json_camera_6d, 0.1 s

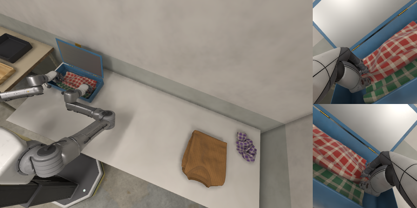R -589 -106 1276, -5 26 97, 38 -89 25, 0, tips 18 46 133, 25 61 135, 7 60 134, -11 59 131. L -824 -204 1290, -5 26 96, -38 89 -26, 0, tips 18 -45 133, 25 -61 136, 7 -62 135, -11 -56 131. Base. Camera 1982, 14 -47 -87
{"right": {"position": [-0.589, -0.106, 1.276], "rotation": [-0.925, -0.377, 0.056, 0.378, -0.890, 0.254], "gripper": 0.000, "thumb": [0.018, 0.046, 0.133], "index": [0.025, 0.061, 0.135], "middle": [0.007, 0.060, 0.134], "ring": [-0.011, 0.059, 0.131]}, "left": {"position": [-0.824, -0.204, 1.290], "rotation": [0.923, 0.380, -0.060, -0.382, 0.887, -0.260], "gripper": 0.000, "thumb": [0.018, -0.045, 0.133], "index": [0.025, -0.061, 0.136], "middle": [0.007, -0.062, 0.135], "ring": [-0.011, -0.056, 0.131]}, "base": [0.000, 0.000, 0.000]}

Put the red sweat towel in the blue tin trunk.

{"right": {"position": [-0.590, -0.105, 1.275], "rotation": [-0.925, -0.377, 0.056, 0.378, -0.888, 0.264], "gripper": 0.012, "thumb": [0.016, 0.034, 0.135], "index": [0.025, 0.065, 0.135], "middle": [0.007, 0.066, 0.135], "ring": [-0.011, 0.065, 0.131]}, "left": {"position": [-0.824, -0.203, 1.290], "rotation": [0.923, 0.380, -0.061, -0.382, 0.887, -0.260], "gripper": 0.004, "thumb": [0.017, -0.038, 0.134], "index": [0.024, -0.063, 0.135], "middle": [0.007, -0.065, 0.135], "ring": [-0.011, -0.064, 0.131]}, "base": [0.000, 0.000, 0.000]}
